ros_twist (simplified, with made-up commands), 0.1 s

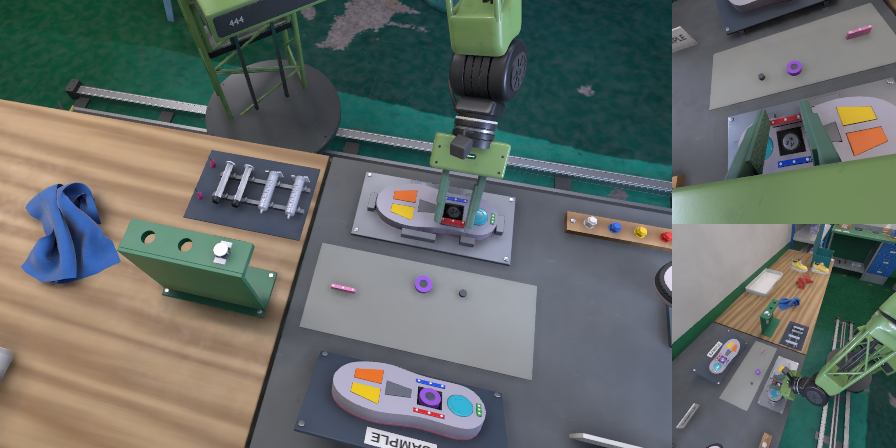R 884 60 50, 59 -50 -64, -65 -76 0, 39. Base. Camera 1100 -223 723, -41 15 -90, 45 89 -5

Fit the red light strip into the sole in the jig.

twist: {linear: {x: 0.000, y: 0.000, z: -0.015}, angular: {x: 0.00, y: 0.00, z: 0.00}}
gripper: {position: 0.029}
cmd_vel: {linear: {x: 0.000, y: 0.000}, angular: {z: 0.00}}
